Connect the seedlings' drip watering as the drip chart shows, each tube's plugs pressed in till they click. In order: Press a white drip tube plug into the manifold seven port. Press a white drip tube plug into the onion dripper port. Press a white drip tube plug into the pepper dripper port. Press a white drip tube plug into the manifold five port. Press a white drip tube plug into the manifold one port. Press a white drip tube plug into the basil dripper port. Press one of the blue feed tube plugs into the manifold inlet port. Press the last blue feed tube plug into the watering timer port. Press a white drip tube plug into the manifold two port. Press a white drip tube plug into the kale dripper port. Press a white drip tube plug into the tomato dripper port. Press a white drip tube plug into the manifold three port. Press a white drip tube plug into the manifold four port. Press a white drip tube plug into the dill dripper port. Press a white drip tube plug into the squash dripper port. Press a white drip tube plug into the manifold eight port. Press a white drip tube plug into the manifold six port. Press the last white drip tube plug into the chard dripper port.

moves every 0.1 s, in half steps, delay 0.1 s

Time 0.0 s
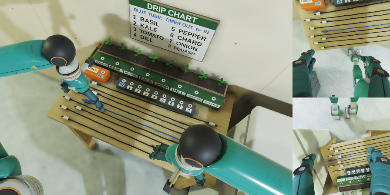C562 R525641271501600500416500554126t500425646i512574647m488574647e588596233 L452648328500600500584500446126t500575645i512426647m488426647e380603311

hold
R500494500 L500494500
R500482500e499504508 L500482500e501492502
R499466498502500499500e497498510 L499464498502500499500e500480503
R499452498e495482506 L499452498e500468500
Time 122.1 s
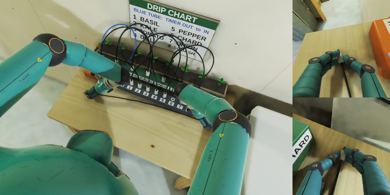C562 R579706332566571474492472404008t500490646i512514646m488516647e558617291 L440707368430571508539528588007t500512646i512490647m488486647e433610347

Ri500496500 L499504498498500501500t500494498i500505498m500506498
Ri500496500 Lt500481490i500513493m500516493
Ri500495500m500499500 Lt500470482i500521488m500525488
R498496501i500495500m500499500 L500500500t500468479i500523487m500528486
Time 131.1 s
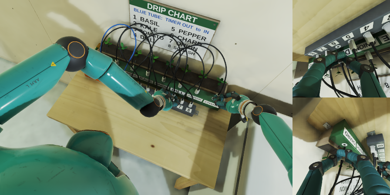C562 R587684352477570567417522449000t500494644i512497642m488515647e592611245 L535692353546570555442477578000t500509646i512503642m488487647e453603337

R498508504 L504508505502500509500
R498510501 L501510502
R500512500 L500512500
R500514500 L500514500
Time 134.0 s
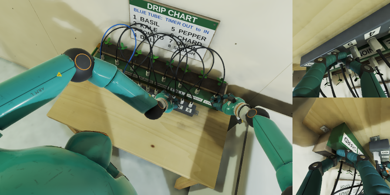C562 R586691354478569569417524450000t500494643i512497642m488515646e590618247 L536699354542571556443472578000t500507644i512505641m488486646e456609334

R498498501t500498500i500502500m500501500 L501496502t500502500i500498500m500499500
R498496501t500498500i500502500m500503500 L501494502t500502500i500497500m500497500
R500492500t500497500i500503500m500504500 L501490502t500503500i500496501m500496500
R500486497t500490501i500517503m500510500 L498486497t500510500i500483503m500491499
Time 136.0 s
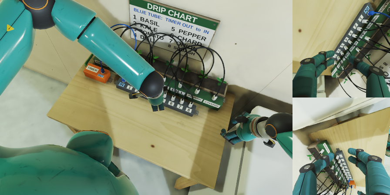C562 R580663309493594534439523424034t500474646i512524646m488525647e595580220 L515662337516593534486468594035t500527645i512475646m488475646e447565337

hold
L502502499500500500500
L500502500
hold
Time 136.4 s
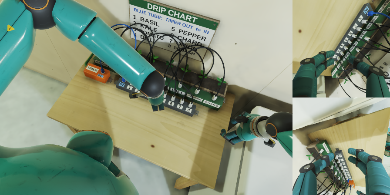C562 R580662309492594533440522423034t500474646i512524646m488525647e595580220 L515662337516593534487468594035t500527645i512475646m488475646e447565336

hold
hold
R500504500
hold
hold
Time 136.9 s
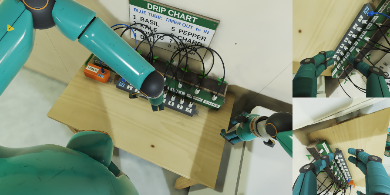C562 R580663309492594533440522423034t500474646i512524646m488525647e595580220 L515662337516593534487468594035t500527645i512475646m488475646e447565337

hold
hold
hold
hold
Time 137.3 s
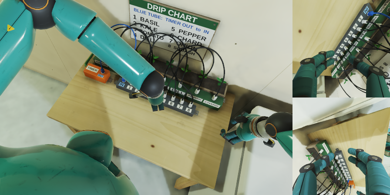C562 R580663309492594533440522423034t500474646i512524646m488525647e595580220 L515662337516593534487468594035t500527645i512475646m488475646e447565337

hold
hold
hold
hold
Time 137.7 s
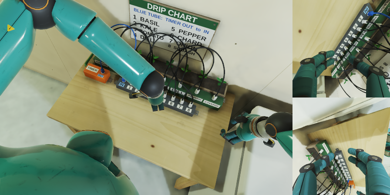C562 R580663309492594533440522423034t500474646i512524646m488525647e595580220 L515662337516593533487468594035t500527645i512475646m488475646e447565337

done
